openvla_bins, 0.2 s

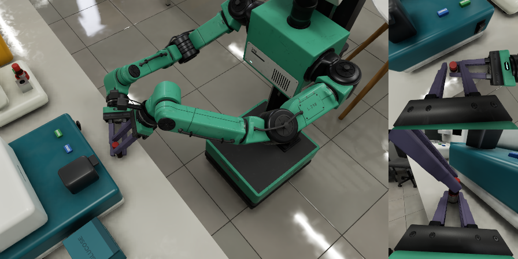R -225 66 934, 8 96 -26, -100 7 -5, 23. L -220 41 895, -67 52 53, -23 -82 52, 31. Camera 843, 0 -53 -85

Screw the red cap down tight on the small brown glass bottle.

128 128 128 128 128 128 0 127 126 129 129 92 70 98
